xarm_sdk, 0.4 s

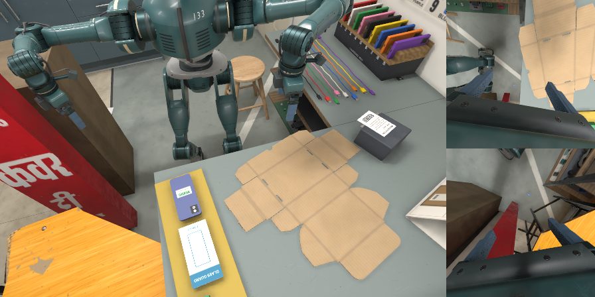R 364 -406 166, 0 0 -100, 67 74 0, 110. L 420 308 184, 0 0 -100, 100 0 0, 110. Base. Camera 961 111 724, -59 -2 -81, 7 99 -7
right.set_servo_cartesian([364.2, -405.6, 165.5, -180.0, 0.0, 138.0])
right.set_gripper_position(850)
left.set_servo_cartesian([419.6, 307.7, 183.8, 180.0, -0.3, 90.2])
left.set_gripper_position(850)
base.move(0.0, 0.0, 0.0)

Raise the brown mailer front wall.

right.set_servo_cartesian([364.2, -405.6, 165.4, -179.7, -0.2, 108.0])
